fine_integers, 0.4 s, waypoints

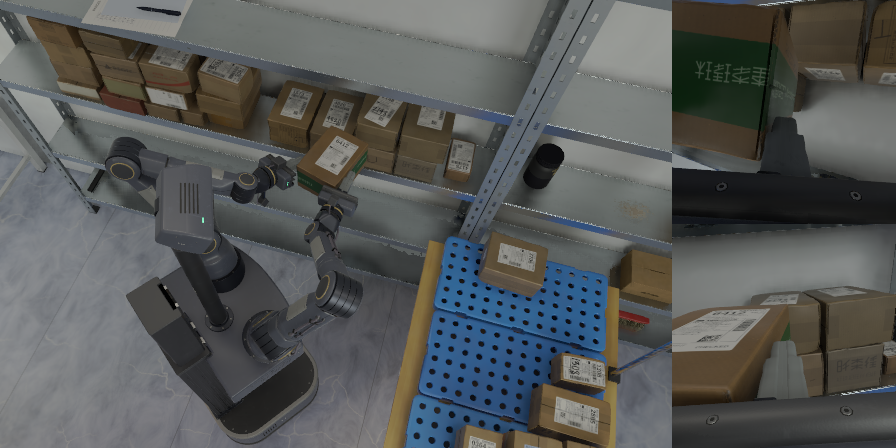R 508 35 1241, 88 47 4, 47 -88 1, 0. L 412 168 1247, 93 14 -35, -17 98 -6, 0. Base. Camera -105 -644 2583, 31 37 -87, 79 -61 2
50801,3459,124121,-19034,-4872,-19827,0,41207,16811,124675,-2061,19165,537,0,0,0,0

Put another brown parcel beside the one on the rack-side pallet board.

49600,4953,124406,-18689,-5246,-19645,33,41691,15756,124924,-1761,19069,220,113,472,-306,-135
